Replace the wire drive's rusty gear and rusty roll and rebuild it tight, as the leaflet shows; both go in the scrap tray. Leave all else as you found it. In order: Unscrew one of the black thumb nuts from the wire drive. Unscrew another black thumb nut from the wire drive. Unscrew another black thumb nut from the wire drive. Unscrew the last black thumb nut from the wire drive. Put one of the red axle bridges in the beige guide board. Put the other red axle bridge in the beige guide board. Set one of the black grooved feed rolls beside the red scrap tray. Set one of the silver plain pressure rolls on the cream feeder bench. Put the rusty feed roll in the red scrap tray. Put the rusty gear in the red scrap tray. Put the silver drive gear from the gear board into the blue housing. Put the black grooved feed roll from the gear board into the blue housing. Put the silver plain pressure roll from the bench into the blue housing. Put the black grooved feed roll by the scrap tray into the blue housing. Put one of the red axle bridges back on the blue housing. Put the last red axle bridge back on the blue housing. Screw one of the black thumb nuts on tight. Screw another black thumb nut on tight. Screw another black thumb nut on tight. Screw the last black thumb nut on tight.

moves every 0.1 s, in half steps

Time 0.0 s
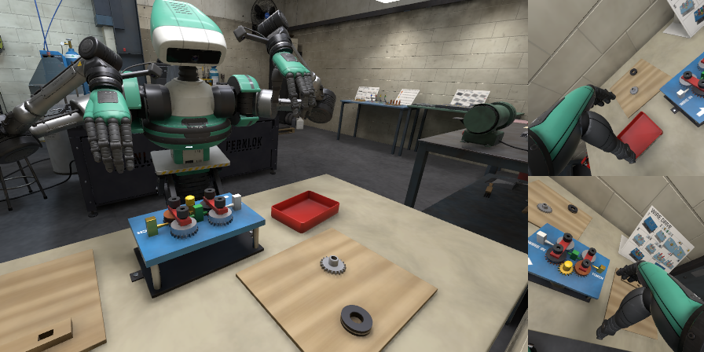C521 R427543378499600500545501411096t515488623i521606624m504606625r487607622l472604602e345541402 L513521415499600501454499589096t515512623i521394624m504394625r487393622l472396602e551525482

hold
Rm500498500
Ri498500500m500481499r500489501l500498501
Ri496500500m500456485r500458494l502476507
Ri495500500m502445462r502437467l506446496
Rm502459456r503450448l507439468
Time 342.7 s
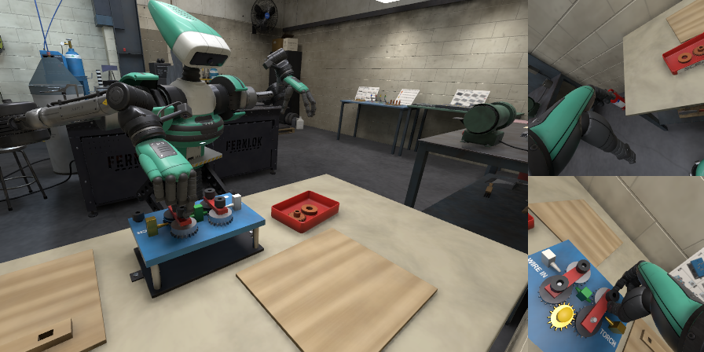C521 R460563359501600501569500428008t514532624i515564625m507545562r490543556l478541551e361531395 L532534506500600500416500554096t515512623i521394624m504394625r487393622l472396602e518523596

R500500504500608502500
R500500504500608502500
R500500504500608504500
R502500504500610504500t504518494e596436463 Le502500500
R502500504500610504500
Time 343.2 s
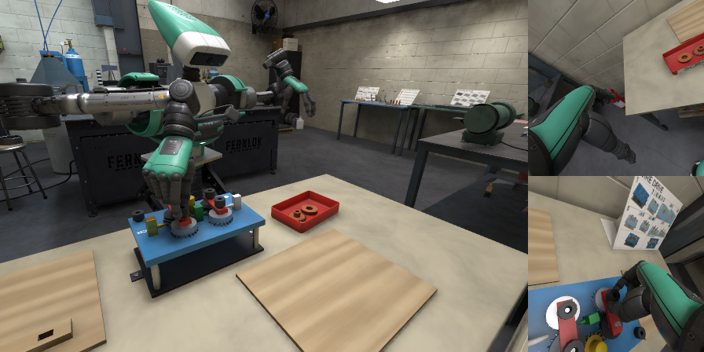C521 R460563359502600501477501403008t514532624i515564625m507545562r490543556l478541551e377520387 L532534506500600500416500554096t515512623i521394624m504394625r487393622l472396602e519523596

R500498502500608504500e600442481
R502500504502608504500
R504500502502608504500e592450498
R504500502502602504500e585440509
R502498502500566502500
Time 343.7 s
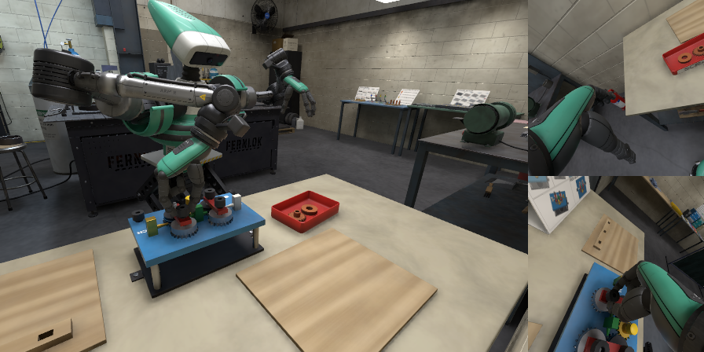C521 R461563360501600500408501461008t514532624i515564625m507545562r490543556l478541551e401506385 L532534506500600500416500554096t515512623i521394624m504394625r487393622l472396602e518523596

R502498500500526502500
R500498500
hold
R500498500502498502500t503514496i502485495
R500498498502492502500t501505499i501495499
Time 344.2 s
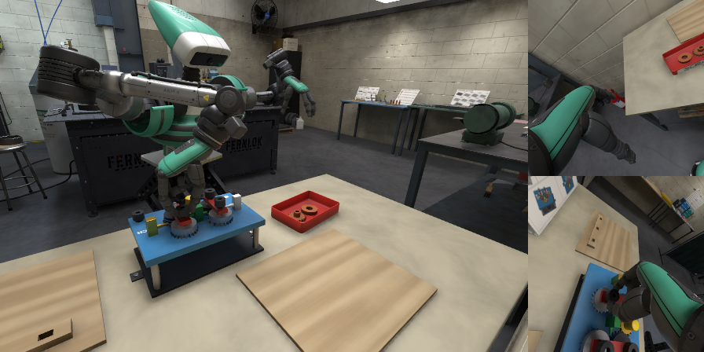C521 R461563359500600501407500464008t514531624i515564625m507545562r490543556l478541551e403505385 L532534506500600500416500554096t515512623i521394624m504394625r487393622l472396602e519523596

R500498496502480500500t500499500i500501500
R500498496500448500500t500499500i500501500e464496502
R500500496500414500500t500499500i500501500
R498500500500396500500t500499500i500502500
R498500502500394500500t500495500i500505500m500499502r500499501l500499501
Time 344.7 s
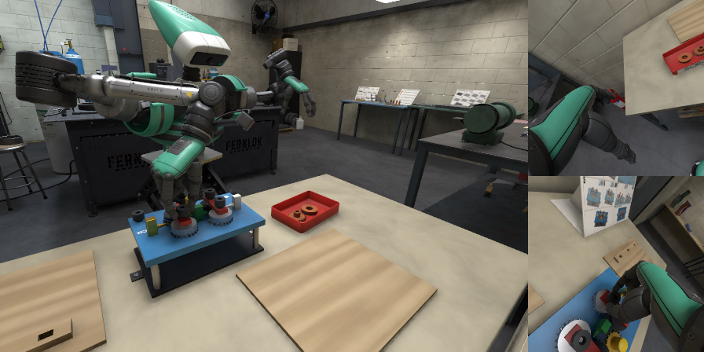C521 R461563359500600501448501415013t514528625i515567626m507545563r490543556l478541551e392507385 L533534506500600500416500554096t515512623i521394624m504394625r487393622l472396602e518523596

R500500502500394500500i500503500m500499506r500500503l501498503e404574507
R500500502500394500500t501496500m500498507r500499504l501498505
R496500500500394500500t501499500m499499507r501497505
R498498500500392498500m499500503r501497504
R498500500500392498500m500500502r500498504l500500502
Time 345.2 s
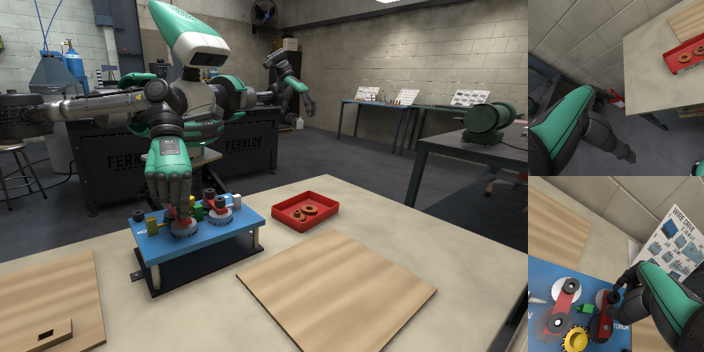C521 R461563359499600501542501409017t515524625i515569626m506543571r491539562l479539556e369525391 L532534506500600500416500554096t515512623i521394624m504394625r487393622l472396602e519523596

R498500500500394498500m500500502r500500502
R500500500502394498500r500500502l500500502e468538524
R500500498502394498500m500500502
R500500498502392498500m500501502r500501502l500500502
R498502498502392498500
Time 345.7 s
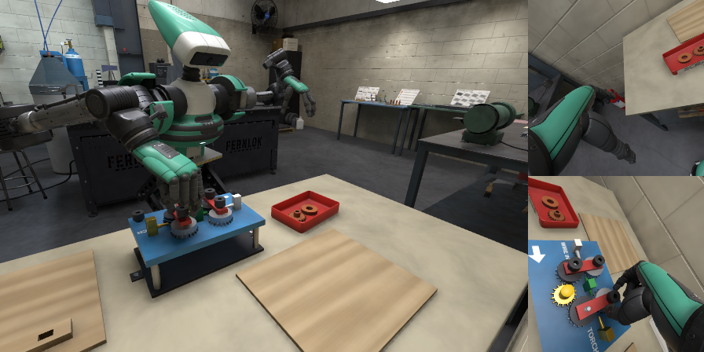C521 R461563359499600500599501485017t515524625i515569626m506543574r490540566l478539559e362532395 L532534506500600500416500554096t515512623i521394624m504394625r487393622l472396602e518523596

R500498500502394498500
R502498500502394500500
R502498500502394500500l501500500
R502498500502394500500
R500500502502392500500
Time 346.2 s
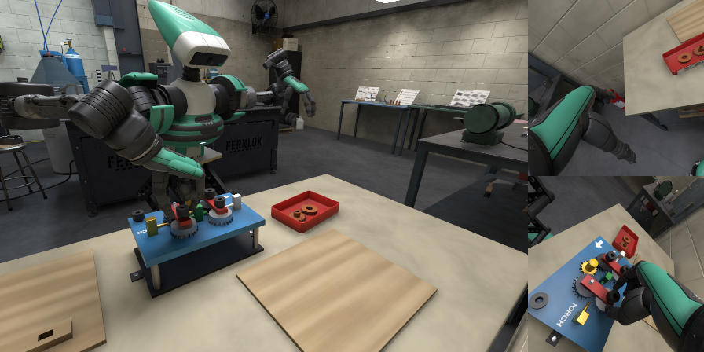C521 R461562358501600499568500573018t515524625i515569626m506544574r490540566l479539559e377519387 L532534506500600500416500554096t515512623i521394624m504394625r487393622l472396602e518523596

R502498502502392500500
R502498500502394502500
R502500502500394502500
R500500502500392502500e590482498
R500500502500392502500e583466507
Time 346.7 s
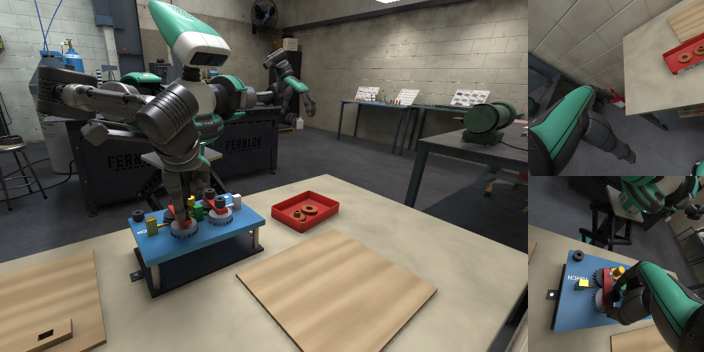C521 R461563359502600500486500599018t515524625i515569626m506544574r490540566l479539559e402512383 L533534506500600500416500554096t515512623i521394624m504394625r487393622l472396602e518523596

R500498502500394502500e572440518
R498496500498402502500e555440520
R498494500498436502500
R498500500500476504500
hold
